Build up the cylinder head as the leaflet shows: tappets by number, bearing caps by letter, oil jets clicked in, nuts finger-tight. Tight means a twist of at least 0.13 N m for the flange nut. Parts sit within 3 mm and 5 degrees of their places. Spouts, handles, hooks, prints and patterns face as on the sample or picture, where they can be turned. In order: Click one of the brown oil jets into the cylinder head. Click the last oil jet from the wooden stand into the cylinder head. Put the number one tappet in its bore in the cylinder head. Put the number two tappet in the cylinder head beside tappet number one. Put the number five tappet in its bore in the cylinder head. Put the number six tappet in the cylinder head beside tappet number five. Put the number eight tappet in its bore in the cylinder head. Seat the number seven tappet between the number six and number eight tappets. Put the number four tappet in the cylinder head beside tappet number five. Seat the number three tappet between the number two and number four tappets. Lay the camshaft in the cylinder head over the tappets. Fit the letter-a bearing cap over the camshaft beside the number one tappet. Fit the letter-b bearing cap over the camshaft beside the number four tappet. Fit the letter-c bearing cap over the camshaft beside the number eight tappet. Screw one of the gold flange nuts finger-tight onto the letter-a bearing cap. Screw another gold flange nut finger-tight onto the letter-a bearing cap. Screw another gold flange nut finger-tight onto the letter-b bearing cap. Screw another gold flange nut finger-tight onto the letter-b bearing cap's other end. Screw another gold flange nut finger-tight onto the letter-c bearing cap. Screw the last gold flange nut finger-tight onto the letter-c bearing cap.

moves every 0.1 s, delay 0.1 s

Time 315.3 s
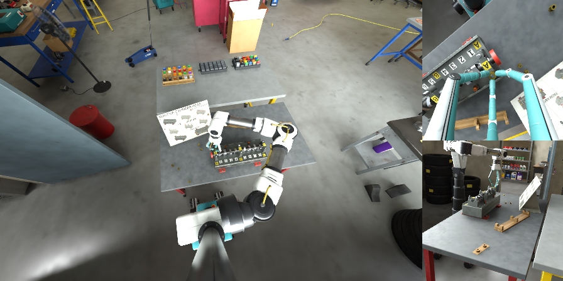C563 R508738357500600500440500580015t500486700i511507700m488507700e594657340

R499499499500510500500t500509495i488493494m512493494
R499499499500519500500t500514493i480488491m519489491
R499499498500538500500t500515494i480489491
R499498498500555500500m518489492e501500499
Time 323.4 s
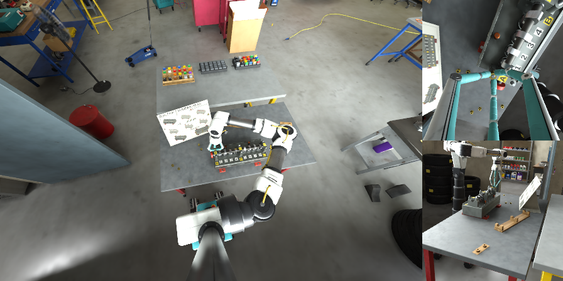C563 R508738357500600500504500400012t500489699i513503699m491508699e595659339

R500499498500513499500i474495490m515481491
R500499498500510500500
R500499498500508500500i473496490m514480491
R500499498500506500500
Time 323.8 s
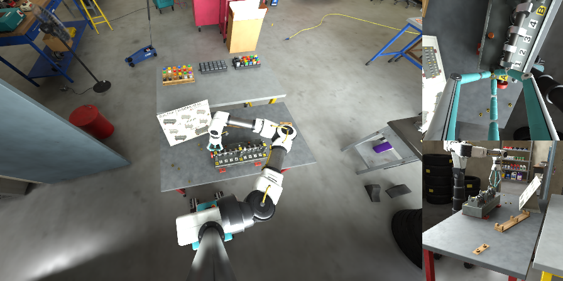C563 R509738357500600500489500401012t500489699i513503699m492509698e595660339

R500499498500505500500m513478491
Ri472497490
hold
Ri472498490m513477491
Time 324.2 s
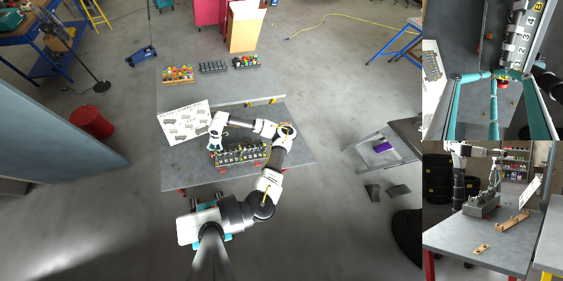C563 R509738357500600500484500401012t500489699i513503699m491509699e595660339

hold
Ri471498490m512476491
hold
Rt500509497i486498496m508490496
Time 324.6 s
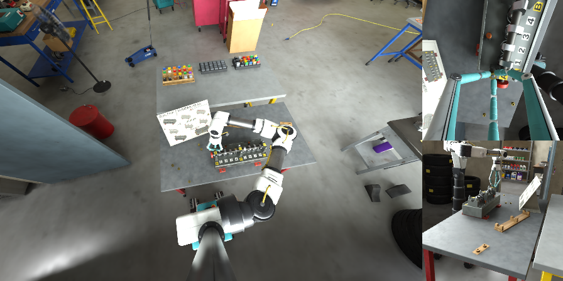C563 R509738357500600500484500401012t500489699i512504699m491508699e595660339

Rt500501500i500499500m501500500
R499497498t500499500i501500500m499501500
R500492498t500499500i501501500m498500500
R498483499t500499500i501502500m498500500
R496472501t500499500i502502500m498501500
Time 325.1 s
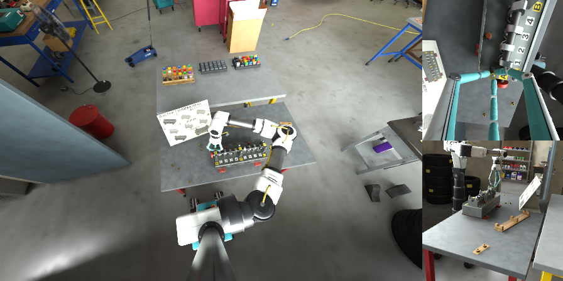C563 R509738357500600500484500401016t500486700i514504699m489510699e595660339

R488466505500498500500t500494500i504504500m495502500
R478466512500495500500t500494500i503505500m494501500e480483511
R466478520500492500500
R456497526500490499500
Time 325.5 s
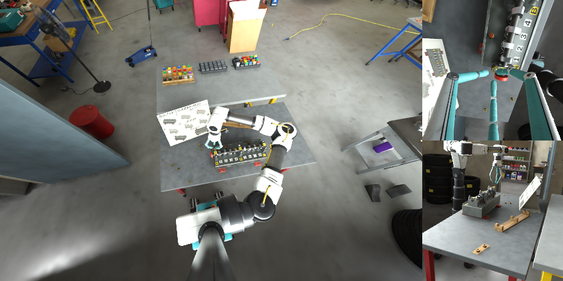C563 R505728359499600500486500401025t500481700i518508699m485511699e592656341

R450519529500489500500t500499500i500501500
R450539529501490500500
R456554526501491500500
R465563521501492500500
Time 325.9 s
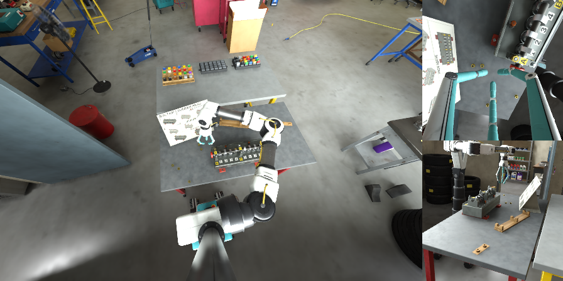C563 R491731368500600499497499400028t500479700i518510700m483511699e577656348

R475567515501494500500
R483567509501496501500
R490562505
R495553502
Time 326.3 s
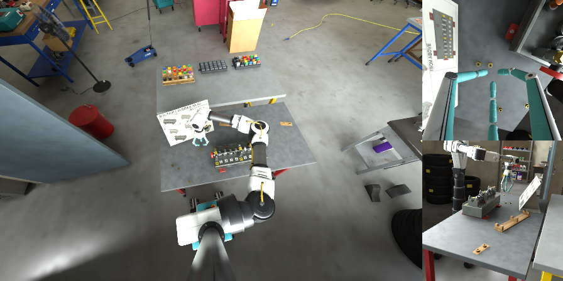C563 R482753374501600499505499400029t500479700i518510700m483511699e565667350

R498540500
R499527499
R499515498
hold
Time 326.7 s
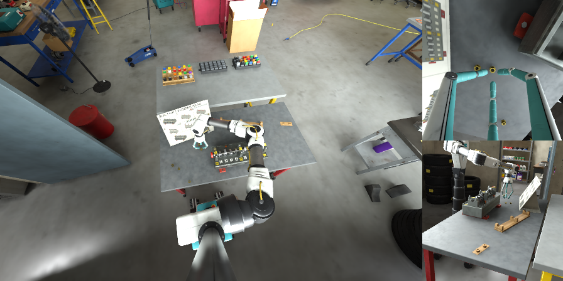C563 R480768375500600499506499400029t500479700i518510700m483511699e563675349

hold
R500499499
hold
hold
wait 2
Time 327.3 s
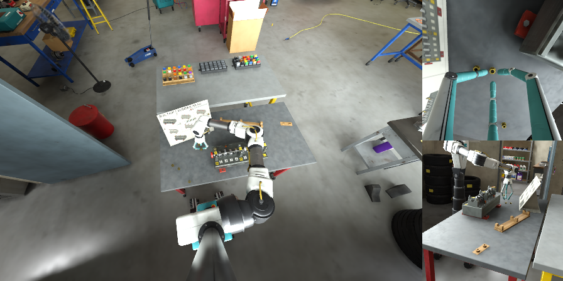C563 R480770375500600500506500400029t500479700i518510700m483511699e563676348

R499504499
R499511499
R499520498
R499525498
R500523498
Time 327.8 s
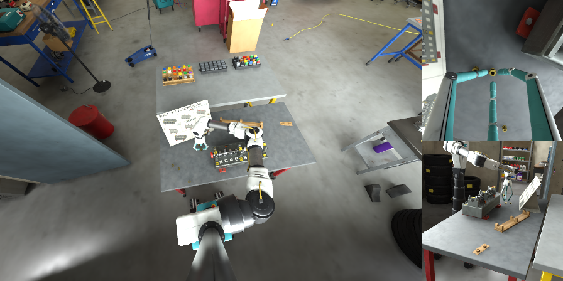C563 R480774375500600500505500400029t500479700i518510700m483511699e562677348

R500516499
R500508499
hold
hold
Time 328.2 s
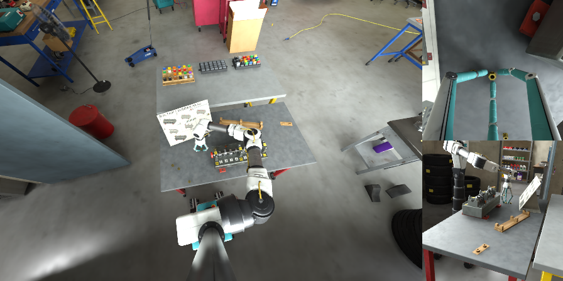C563 R480780375500600500506500400029t500479700i518510700m483511699e561681347

hold
R499499499t500503500i497499500m501498501
Rt500505500i495498500m503497501
Rt500505500
Rt500505500i496497500m505497500
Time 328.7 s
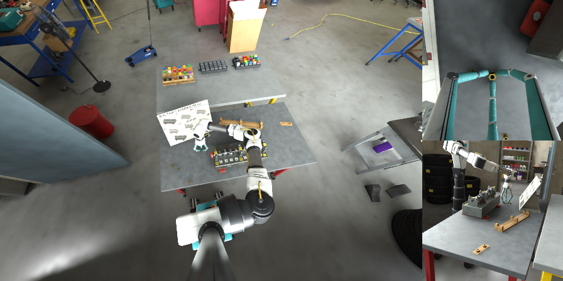C563 R480780375500600500506500400022t500483700i514509700m484509700e561681347

Rt500505500i496497500m506497500
Rt500505500i496497500
R500494498501498500500t500501499i499499499m502499499
R501488498501496499500t500506497i492496496m508495496
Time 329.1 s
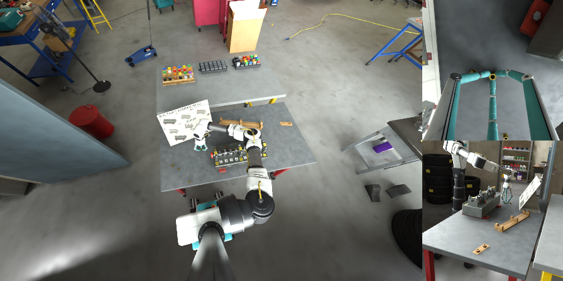C563 R480780375500600500506500400014t500487700i512507700m488507701e561681347

R503478496500489499500t500511495i485492493m515491493
R505469493500481500500t500514495i482490493m518489492
R508460490500469500500e517476502
R511455487500458500500e520471502
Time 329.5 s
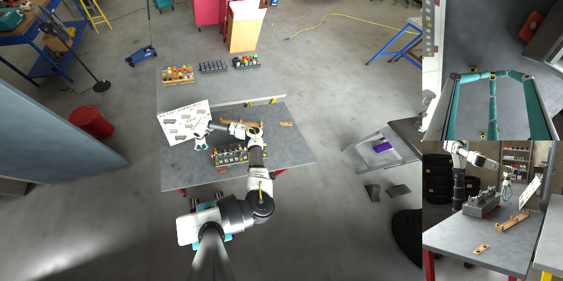C563 R482773374500600500520500402012t500488698i510506699m489506699e563678348

R513453484500449500500
R514455483500444499500
R515456482500442499500
R515457482499441499500
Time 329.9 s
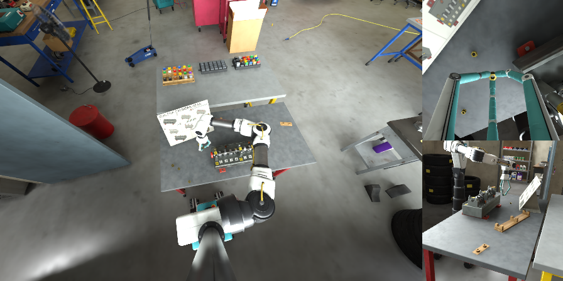C563 R486759369500600501570501428012t500488698i510506699m489506699e570669348

R515458482499441499500
R515460482499441499500
R515464482500441500500
R515467482500441500500
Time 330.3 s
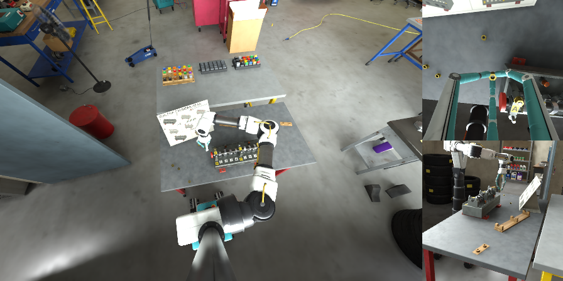C563 R491745364500600501599500487012t500488698i510506699m489506699e576661348

R515472481500441500500e520484493
R515475482500441499500
R515480482499441499500
R515483482499441499500
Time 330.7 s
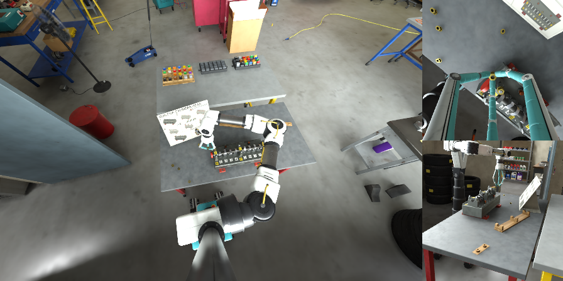C563 R496737358500600501585500552012t500488698i510506699m489506699e583656346

R515487482499441499500
R515490482500441499500
R515492482500441499500e520496491
R515493482500441500500e520494490
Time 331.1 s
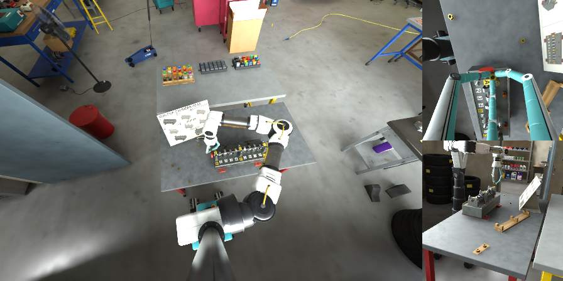C563 R501733353500600501534499594012t500488698i510506699m489506699e588654343

R516493482499441500500
R515494482499441499500
R515495483500443499500
R513498484500447499500
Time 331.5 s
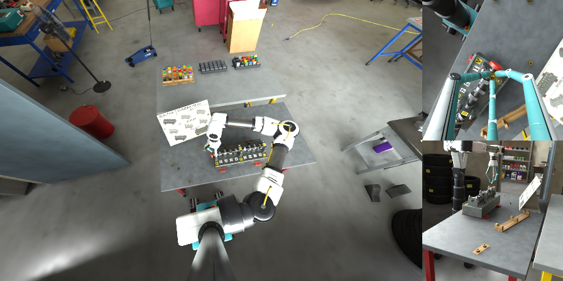C563 R507731347500600500468500595012t500488698i510506699m489506699e594652340

R511501486500456500500
R508504489500466500500t500512496i484489493m519490492
R504506493500479500500
R502506496500488499500
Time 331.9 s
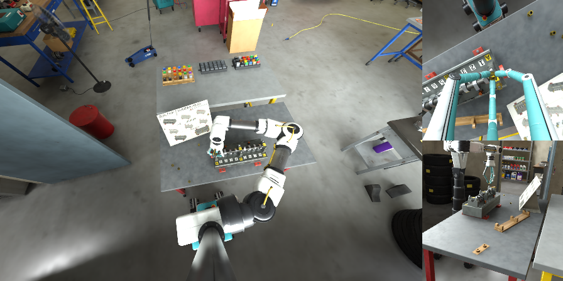C563 R510731343500600501427499569012t500488698i511506699m489506699e598652338

R500504497
hold
Ri482491493m517490493
hold
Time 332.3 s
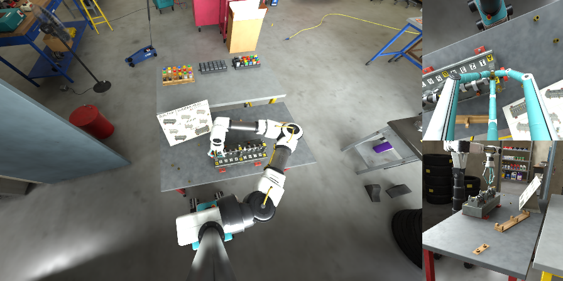C563 R511733343501600500423500563012t500488698i511506699m489507699e598653338

hold
hold
hold
R499501499500494500500
R499503499500487500500e503499498
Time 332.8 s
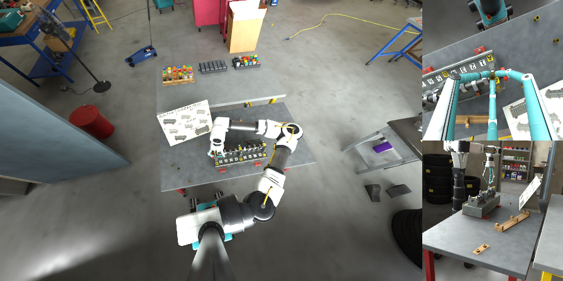C563 R511733343501600500423500563012t500488698i510506699m489506699e598653338

R499506499500482500500
R499507500500481500500
R499509499500486500500
R499509499
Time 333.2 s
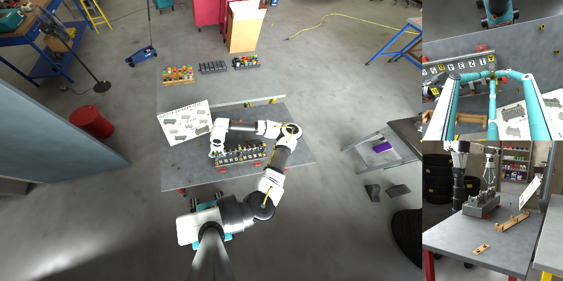C563 R511736343501600500412500548012t500488698i510506699m489506699e598654338

R500508499
R500506499i483490493m518489492
R499503499500503500500
R499501499501510500500
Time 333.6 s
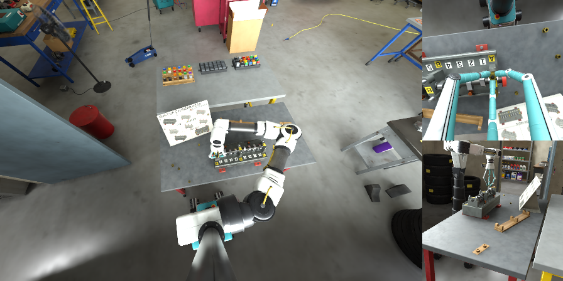C563 R511739343500600500410500544012t500488699i511506699m489506699e598655338

R499499499501530500500
R499499499500551500500
R499499499500567501500e505502497
R499500499500573501500
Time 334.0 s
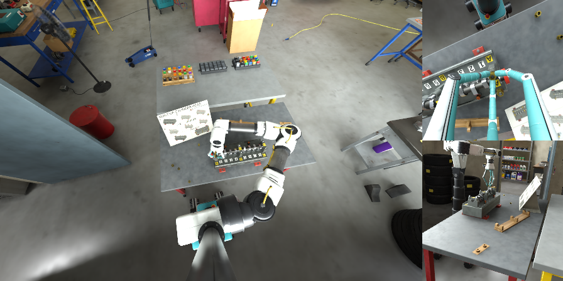C563 R511739343500600500432500573012t500488699i511505699m490506699e598656338

R499499499500575500500
R499499499500576500500
R498499499500576500500e504503498
R499499499500576500500
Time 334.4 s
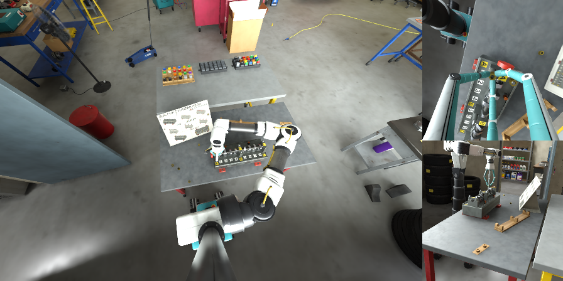C563 R511738343500600500510500599012t500488699i511505699m490506699e598657338

R499499499500576500500
R499499499500576500500e503500498
R499499499501576500500
R499499499501575500500
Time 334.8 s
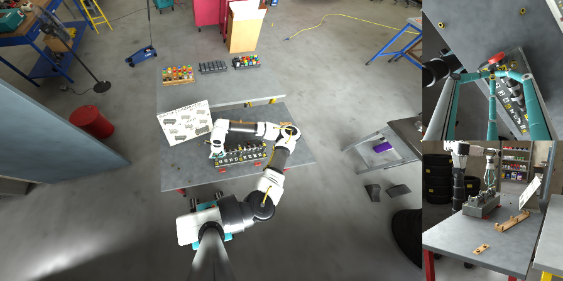C563 R511738343500600500582500557012t500488699i511505699m490506699e598658338

R499499499500575500500i482492493m517488493
R499499499500576501500
R499499499500576500500e505504497
R499499499500576500500
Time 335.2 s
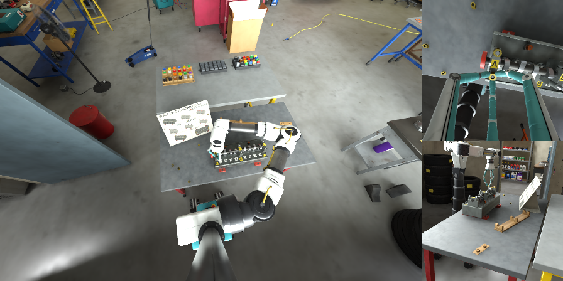C563 R511738343500600500597500475012t500488699i510506699m489506699e599658337

R499499499500576500500
R498499499500576500500e504503498
R498499499500576500500
R498499499500576500500
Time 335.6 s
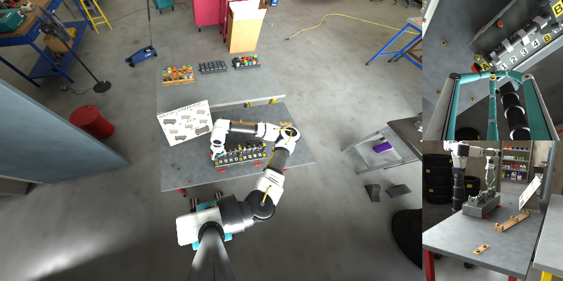C563 R511738343500600500544500410012t500488699i510506699m489506699e599660337

R498499499500576500500t500511497m517488492e503502498
R499499499500576500500
R499499499500575500500
R499499499500575500500
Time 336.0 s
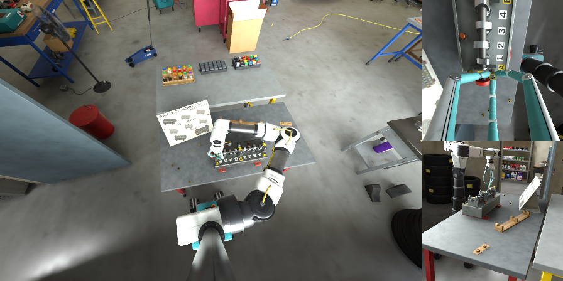C563 R511738343500600500460500408012t500488699i511506699m490506699e599661337

R499499499500576500500e502502498
R499499499500572500500
R499499499500552500500
R499499499500529500500
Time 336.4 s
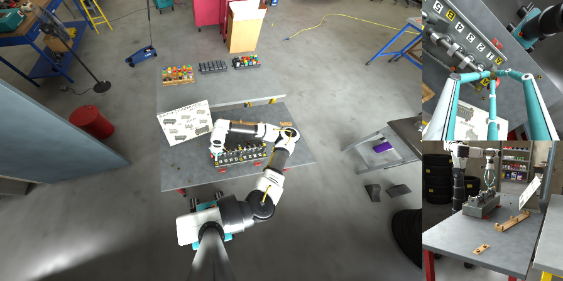C563 R511738343500600500405500468012t500487699i511506699m489506699e599661337

hold
hold
hold
hold
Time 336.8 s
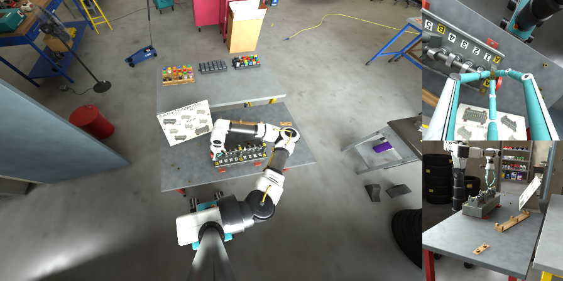C563 R511738343500600500401500484012t500487699i511506699m489506699e599662337

R499499499500499500500t500506498i491496497m508494497
R499499499500497500500t500499500i500500501m500500501
R499499499500494500500i501500500m499500500
R499499499500488500500t500499500i501501500m499501500
R499499499500469500500t500498500i501501499m498501499
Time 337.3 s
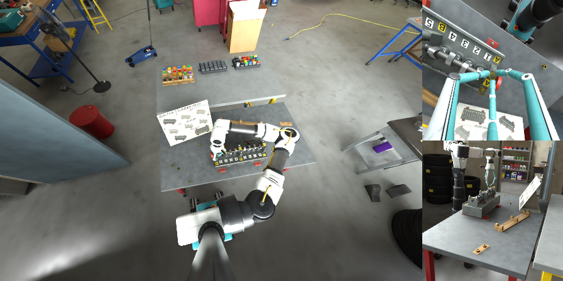C563 R511738343500600500402500480015t500486699i513506700m488506700e599662337

R499499499500448500500t500497500i502501500
R499498499501433499500t500497500i503501500m497502500e503496499
R499498499501426499500i502501500
R499498498501424500500
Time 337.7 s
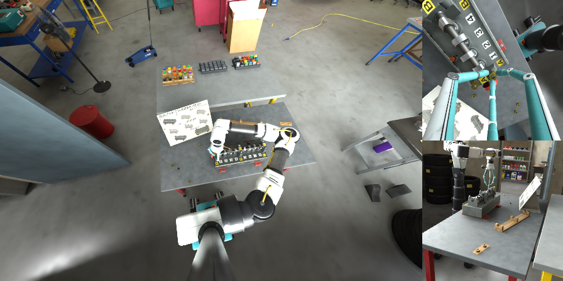C563 R511738343500600500428500430021t500482699i515508700m486508699e599662337

R499498498500423500500m499501500e504495498
R499499498500423500500
R499499499500423500500i501501500
R499499499500424500500
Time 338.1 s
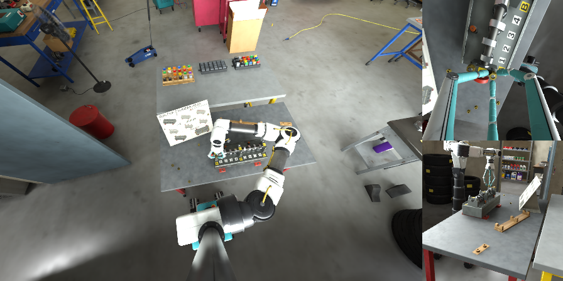C563 R511738343500600500507500400023t500482699i516508699m484509699e599660337

R499498499500424500500e502494499
R499498499501424500500
R499498499501423500500
R499498498501423500500
